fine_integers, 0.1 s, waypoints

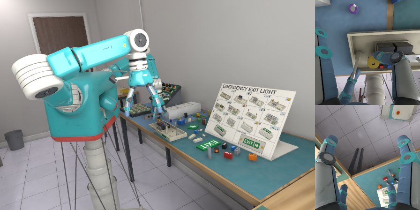R 383 -394 311, 0 1 -100, 64 77 1, 126, tips 0 -73 123, 72 0 123, 0 72 123, -72 0 123. L 366 247 75, 0 1 -100, 95 -31 0, 39, tips 0 24 123, 92 0 112, 0 -29 124, -96 0 109. Base. Camera 501 -1068 486, -10 96 -25, 99 8 -11
38301,-39411,31055,10602,29562,137,12610,0,-7256,12322,7237,0,12328,0,7239,12328,-7238,0,12328,36599,24741,7475,-25385,-18364,-180,3923,0,2371,12322,9195,0,11225,0,-2892,12365,-9594,0,10885,0,0,0

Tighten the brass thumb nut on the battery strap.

38356,-39448,31057,10475,29604,136,12610,0,-7253,12323,7235,0,12329,0,7235,12329,-7235,0,12329,36447,24127,7475,-25490,-18232,-79,3420,0,2381,12310,9590,0,10857,0,-2400,12364,-9664,0,10865,-1,0,-4
